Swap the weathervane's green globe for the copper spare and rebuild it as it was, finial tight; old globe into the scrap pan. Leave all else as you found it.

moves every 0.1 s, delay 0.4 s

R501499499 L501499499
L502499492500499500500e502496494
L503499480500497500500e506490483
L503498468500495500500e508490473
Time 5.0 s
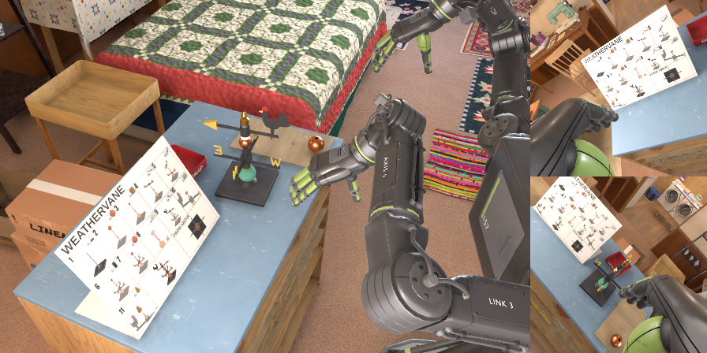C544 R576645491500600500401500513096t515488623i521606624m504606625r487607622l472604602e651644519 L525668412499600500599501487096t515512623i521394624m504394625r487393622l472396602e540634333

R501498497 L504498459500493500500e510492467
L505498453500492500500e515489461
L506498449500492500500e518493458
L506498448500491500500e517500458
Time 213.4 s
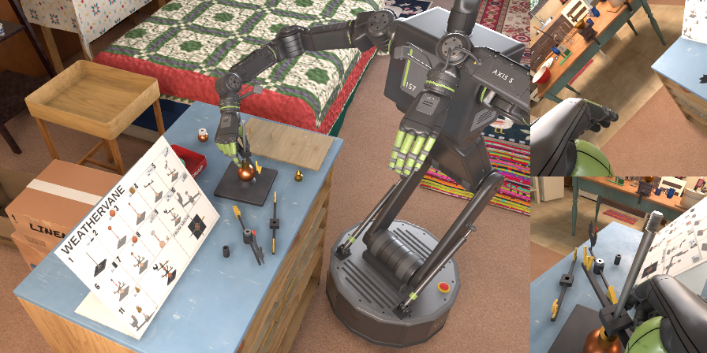C544 R480738521533592479465492407031t515515624i515579625m506544574r490540566l479539559e521690609 L572667441500600499561501580096t515512623i521394624m504394625r487393622l472396602e643631410

R502492501500510500500t501523495i502478495
R502492502500510500500t500494501i499506501m500500501r500500501l500500501
R502493501500511499500i498513503l500500502
R502494500500512499500t499481504i498517503
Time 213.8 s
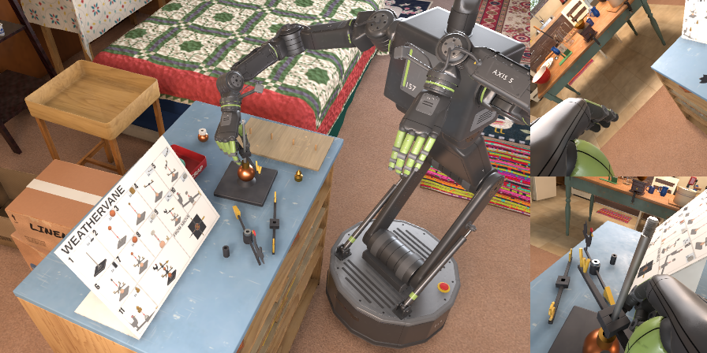C544 R480736521532592477457492410019t516523623i516570624m506544573r490540565l479539558e522688611 L572667441500600499561501580096t515512623i521394624m504394625r487393622l472396602e643631410

R502495499501512499500t499493501i499507501m500500501
R502496499501513498500i500501500
R502496499501513498500t500501500i500498500
R502496500501513498500t500501500
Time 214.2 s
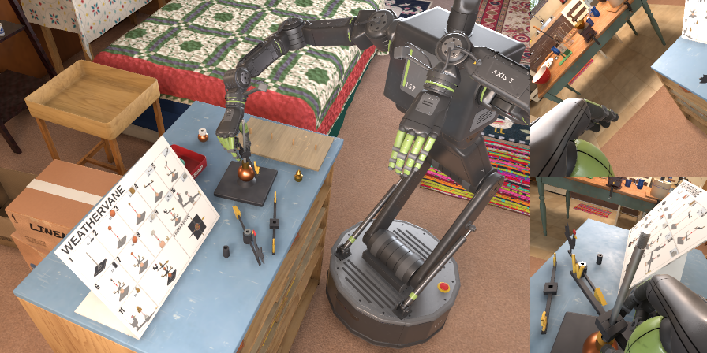C544 R480734521528592472443492418027t515518624i515576626m506544574r490540566l478539559e524685615 L572667441500600499561501580096t515512623i521394624m504394625r487393622l472396602e643631410

R503496500501513498500
R503496499501513498500
R503496499501513498500
R502497499501513498500
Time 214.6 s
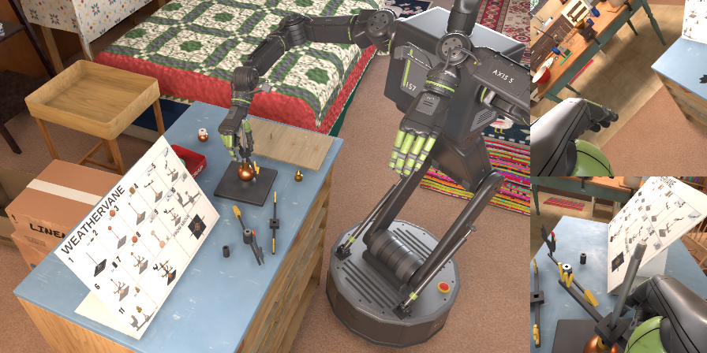C544 R480733521525592468428495431029t515517625i515577626m506544574r490540566l478539559e524683618 L572667441500600499561501580096t515512623i521394624m504394625r487393622l472396602e643631410

R502497500501512498500
R502497500500510498500
R502497500500508499500
hold
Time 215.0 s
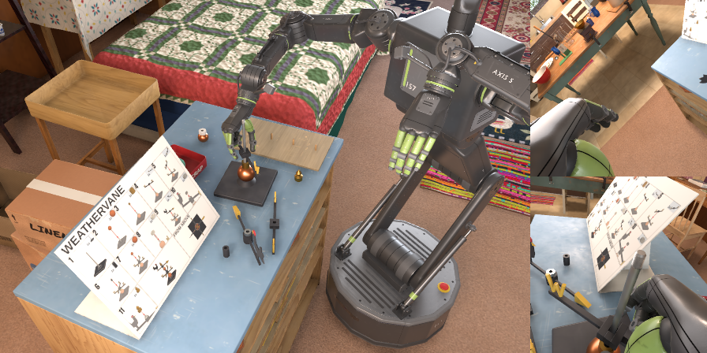C544 R481732520520592465416498446028t515517625i515577626m506544574r490540566l478539559e525682619 L572667441500600499561501580096t515512623i521394624m504394625r487393622l472396602e643631410

R502499499
hold
hold
R501499500500502500500t500505500i500493500
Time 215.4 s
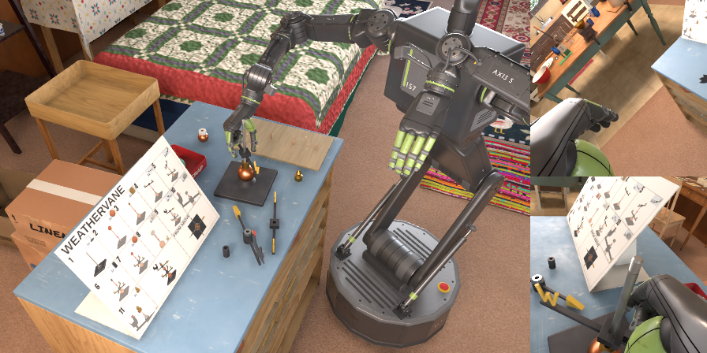C544 R481731520518591463410500456028t515517625i515577626m506544574r490540566l478539559e525682619 L572667441500600499561501580096t515512623i521394624m504394625r487393622l472396602e643631410

R501499500500503500500
R502500499500504500500t500505500i500492500
R501500499500504500500t500505500i500492500
Rt500505500i500492500
Rt500505500i501492500
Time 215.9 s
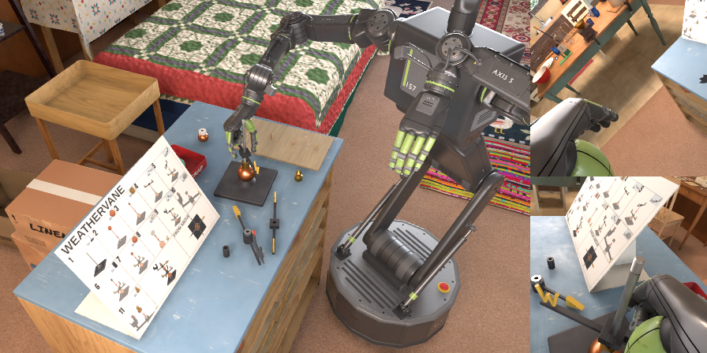C544 R481731520517591463410500457027t515518625i515576626m506544574r490540566l478539559e525683619 L572667441500600499561501580096t515512623i521394624m504394625r487393622l472396602e643631410

Rt500500499i501492499
Rt500506499i501492498
Rt501515496i502484494m500500497r500501498l501500498
Rt502524493i504478491r500500497
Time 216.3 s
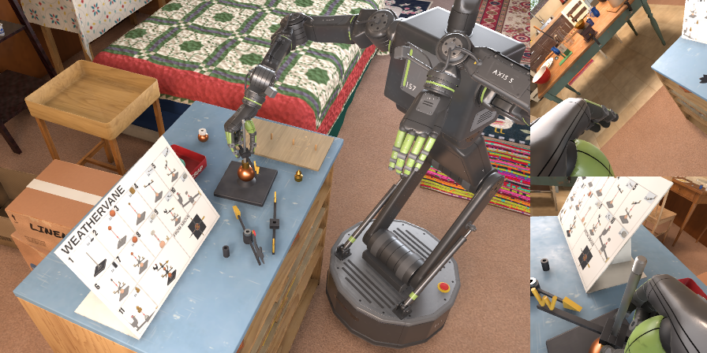C544 R481731520516591462408500462016t515524625i515566626m506544574r490540566l478539559e525683618 L572667441500600499561501580096t515512623i521394624m504394625r487393622l472396602e643631410

Rt503525492i504477491m500500497l501500497
Rm500500497r500500497
Ri504477491m500500497r500500497l501500498
Rm500500497l500500498
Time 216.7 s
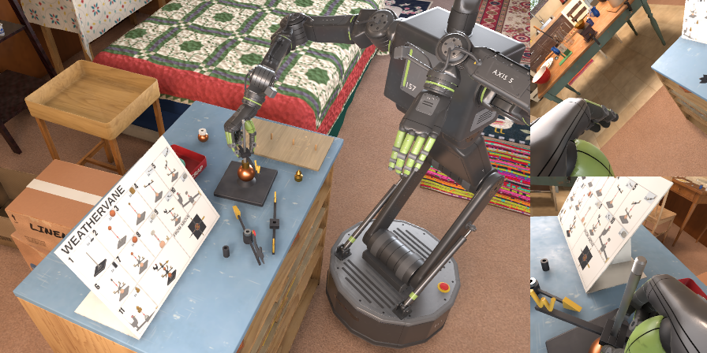C544 R481732520516591462408500462014t515524624i515562626m506544573r490541565l479539558e525683618 L572667441500600499561501580096t515512623i521394624m504394625r487393622l472396602e643631410

Rt503523493m500500497r500500497l500500498
hold
Rm500500497r500501497l500501498
R501498500500497500500
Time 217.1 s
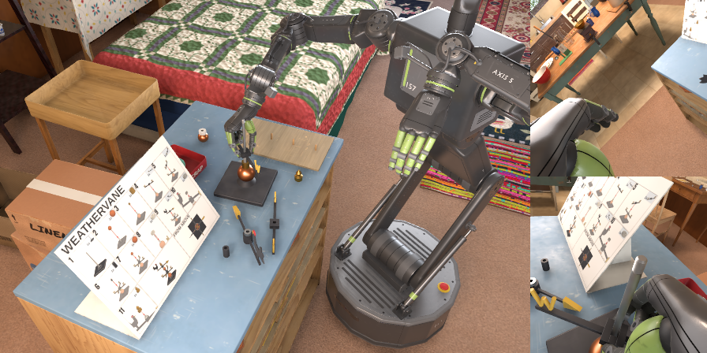C544 R481732520516591462408500461012t515526624i516563626m507544569r490540561l479539556e525683618 L572667441500600499561501580096t515512623i521394624m504394625r487393622l472396602e643631410

R501497500500493500500t504524493m500500497r500501498l500501498
R501496499500490500500
R501496499500488501500
R501497499500487501500t505524493m500501499r499501499l500501499
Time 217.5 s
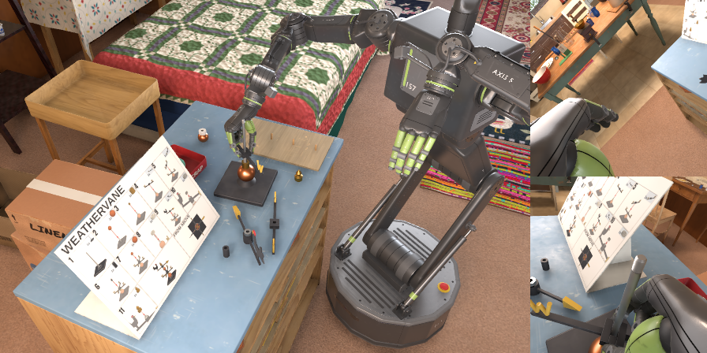C544 R481732520516591462408500461012t514526624i518563626m507544566r490541558l479540553e525683618 L572667441500600499561501580096t515512623i521394624m504394625r487393622l472396602e643631410

R500498499500485500500
R500498498500484500500
R501498498500484501500r500502499e495500492
R501498498500483501500
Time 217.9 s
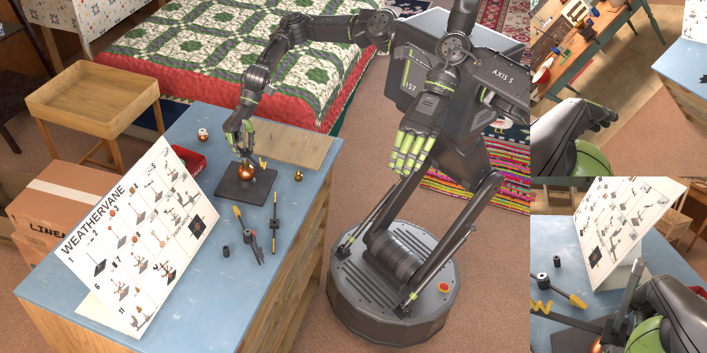C544 R481731520521591466415500447012t514526624i518563626m507544563r490541557l478541552e524682618 L572667441500600499561501580096t515512623i521394624m504394625r487393622l472396602e643631410

R501498498500483501500
R501498498500484500500
R501498498500484500500t505524493
R502498498500485501500
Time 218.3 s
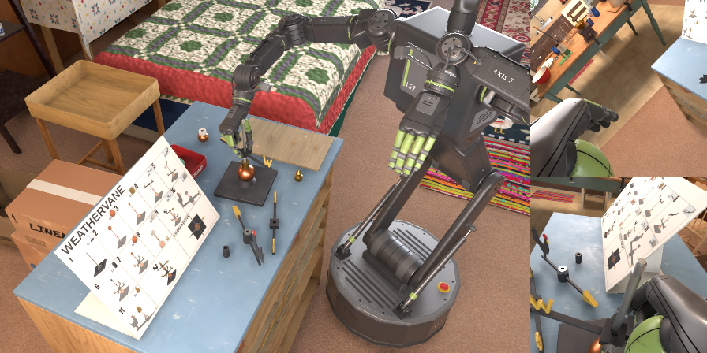C544 R481731519529591472430500429013t515526624i518563626m507545563r490543556l478542551e522683615 L572667441500600499561501580096t515512623i521394624m504394625r487393622l472396602e643630410

R502498498500487501500
R502498498500490500500
R502498499500492500500
R502498499500495500500
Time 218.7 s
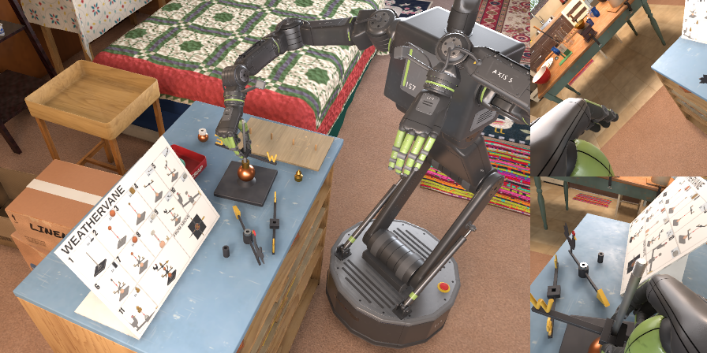C544 R481731519535591480449500414013t516526624i518562626m507545563r490543556l478542551e520685610 L572667441500600499561501580096t515512623i521394624m504394625r487393622l472396602e643630410

hold
hold
R502499500500499500500t505524493
R501499500500498500500
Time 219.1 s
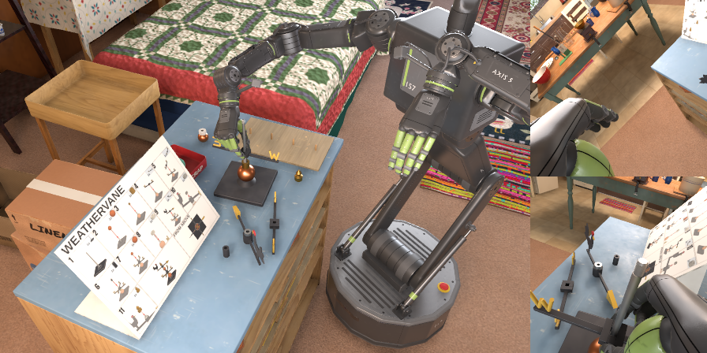C544 R481731519538591484461500408013t516526624i517562626m507545563r490543556l478542551e519687607 L572667441500600499561501580096t515512623i521394624m504394625r487393622l472396602e643630410

R501499500
hold
hold
hold
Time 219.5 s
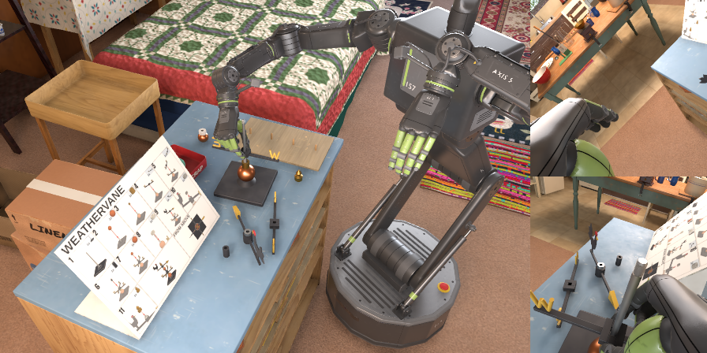C544 R481731519538591485464500407013t516526625i517562626m507545563r490543556l478542551e519687606 L572667441500600499561501580096t515512623i521394624m504394625r487393622l472396602e643630410

R501499500
R501500500
R501501500
R501501500
R501502500
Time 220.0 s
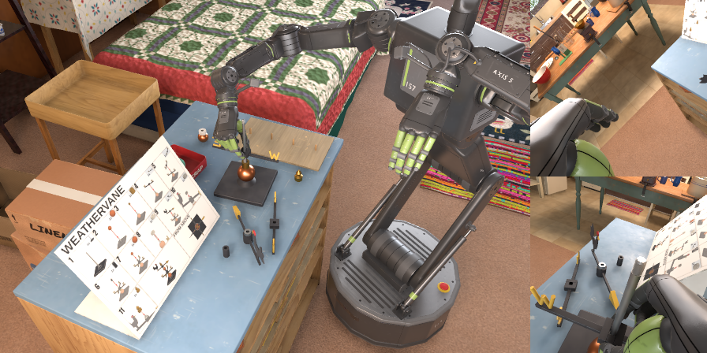C544 R481731519538591485465500406013t518526625i517562626m507545563r490543556l478542551e518687605 L572667441500600499561501580096t515512623i521394624m504394625r487393622l472396602e643630410

R502502500
R502502500
R502501500
hold
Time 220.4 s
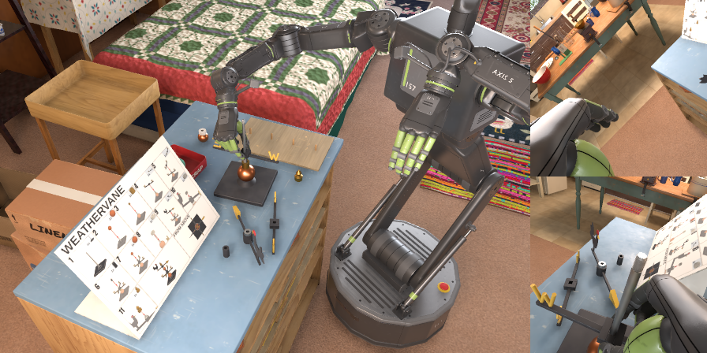C544 R481732519539591486465500406013t519526625i517562626m507545563r490543556l478542551e518687605 L572667441500600499561501580096t515512623i521394624m504394625r487393622l472396602e643630410

hold
hold
R501500500
R501502500500499500500
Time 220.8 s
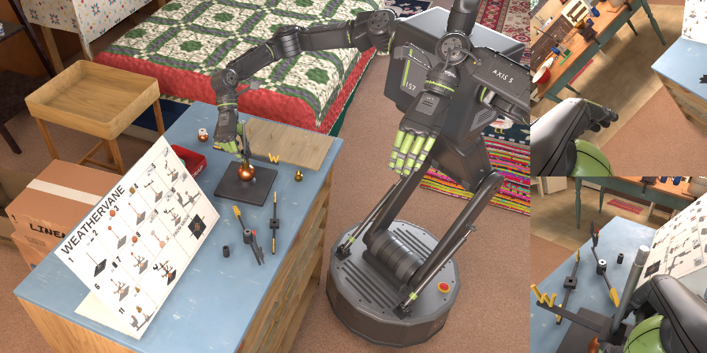C544 R481733519538591486465500406013t518526625i517562626m507545563r490543556l478542551e519688605 L572667441500600499561501580096t515512623i521394624m504394625r487393622l472396602e643630410

R501503499500498500500
R501503499500498501500
R501504500
R501504500
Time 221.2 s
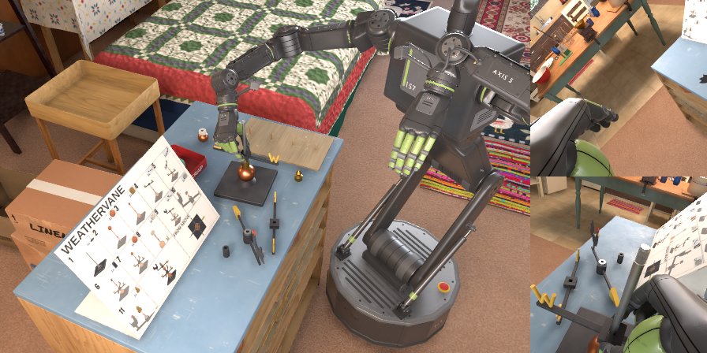C544 R481734519539591486465500406013t518526625i517562626m507545563r490543556l478542551e519688605 L572667441500600499561501580096t515512623i521394624m504394625r487393622l472396602e643630410

R501503500500500500500
R501503500t501524492
R501503500
R501502500
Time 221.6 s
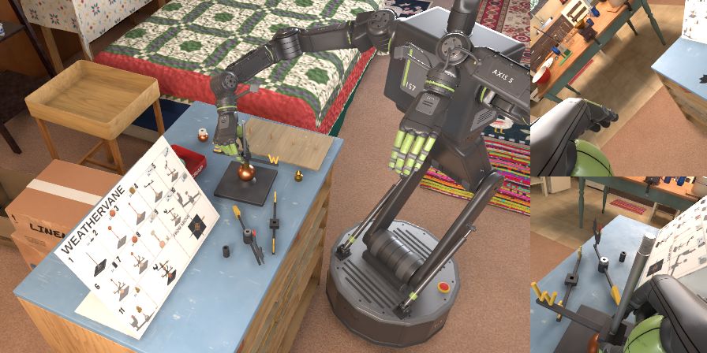C544 R481736519538591487467500406013t519526625i517562626m507545563r490543556l478542551e519689604 L572667441500600499561501580096t515512623i521394624m504394625r487393622l472396602e643630410

R501501500
R501501500
hold
hold
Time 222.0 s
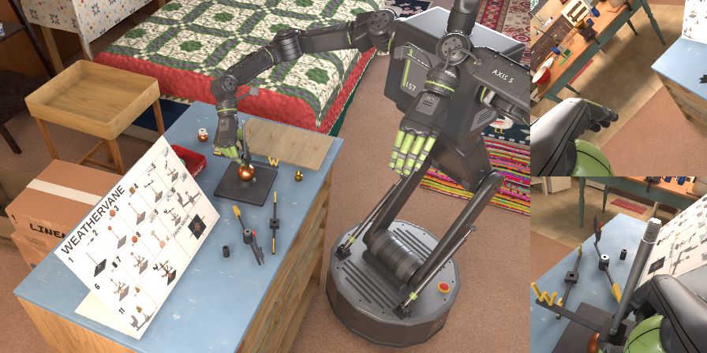C544 R481738519539591486467500406013t518526625i518562626m507545563r490543556l478542551e519690604 L572667441500600499561501580096t515512623i521394624m504394625r487393622l472396602e643630410

R501499500
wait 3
Rt501514496i501485495
R501500500t500502499i500497499
R501501500t500498500i500502500
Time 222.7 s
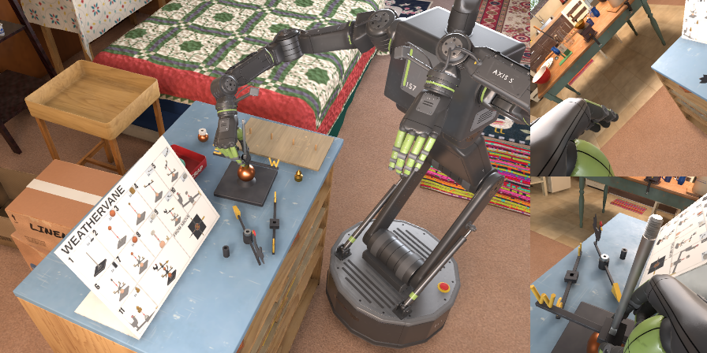C544 R481738519538591486467500406014t518525624i517563626m507545563r490543556l478542551e519690603 L572667441500600499561501580096t515512623i521394624m504394625r487393622l472396602e643630410

Rt500497500i500504500
Rt499493500i500510500m500499502r500499501l500499501
Rt498483500i499520499m500499506r500499502
Rt498488500i499515499m500498507r500498506l501498505
Rt498495500i498509500m500499507r500499504l501499503
Rm500500506r500498507l500500504
Ri499499500l500499504
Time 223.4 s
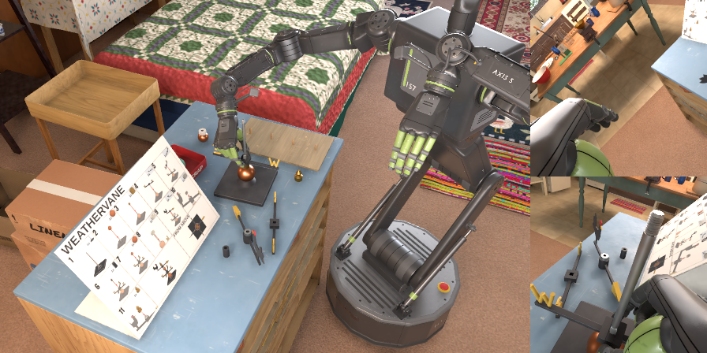C544 R480739519538591487467500406022t518520624i517569626m507544564r490543556l478541551e519690603 L572667441500600499561501580096t515512623i521394624m504394625r487393622l472396602e643630410

R500495501r500499505
R499487501r500500502l501499503
R495477499
R489469494500501500500
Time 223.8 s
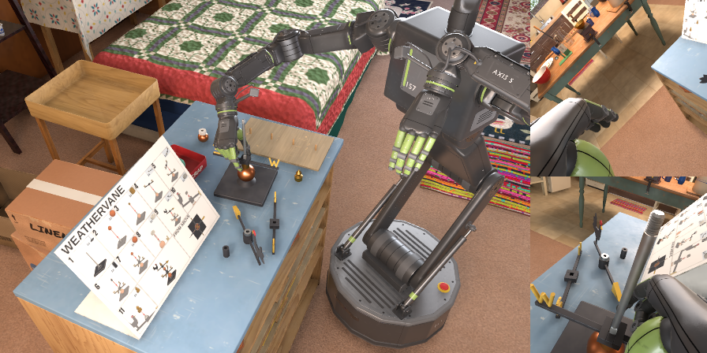C544 R481739519538591487467500406036t516512624i515582626m507543572r490541563l478540556e519690603 L572667441500600499561501580096t515512623i521394624m504394625r487393622l472396602e643630410

R483464485500503499500
R476463473500505499500
R472465465500506500500
R473466461500508500500
